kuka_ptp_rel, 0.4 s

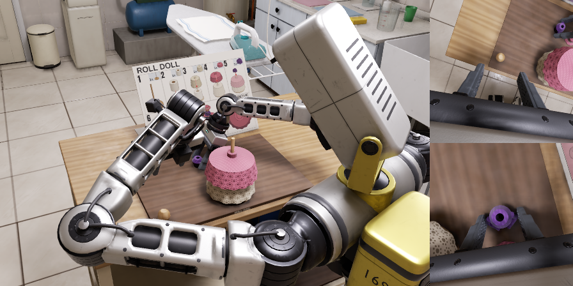R joints 80 18 -83 54 -83 67 -40, 609 -58 31, 14 42 -90, 95 -31 0, 53. L joints 96 51 -67 123 -95 100 63, 422 179 230, 42 -5 -90, -11 -99 0, 58. Torso joints 370. Camera -234 597 800, 64 -54 -55, -64 -77 2

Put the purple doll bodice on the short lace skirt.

R: PTP_REL {A1 2.23, A2 1.89, A3 -0.68, A4 4.74, A5 -1.78, A6 -0.50, A7 9.71}
R: GRIP(42.9)
